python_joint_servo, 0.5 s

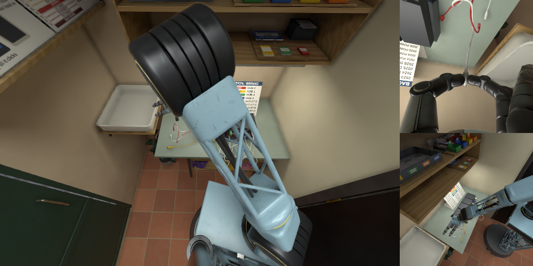R joints -69 36 -23 109 -8 6 -56, 587 565 315, 49 26 -83, -47 88 0, 3, tips 0 -15 159, 30 121 161, 0 11 161, -30 126 155. Torso joints 700. Base. Camera 8 224 999, 53 16 -83, 28 -96 0
arm.servo_j([-1.211, 0.637, -0.401, 1.895, -0.140, 0.112, -0.980])
arm.gripper.move(0.003)
arm.move_thumb(0.000, -0.015, 0.159)
arm.move_index(0.030, 0.121, 0.161)
arm.move_middle(0.000, 0.011, 0.161)
arm.move_ring(-0.030, 0.126, 0.155)
torso.move(0.700)
base.move(0.000, 0.000, 0.000)

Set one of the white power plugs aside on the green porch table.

arm.servo_j([-1.187, 0.618, -0.379, 1.908, -0.164, 0.088, -1.011])
arm.gripper.move(0.000)
arm.move_thumb(0.000, 0.004, 0.146)
arm.move_index(0.030, 0.126, 0.155)
arm.move_middle(0.000, -0.018, 0.139)
base.move(0.000, 0.000, -0.001)
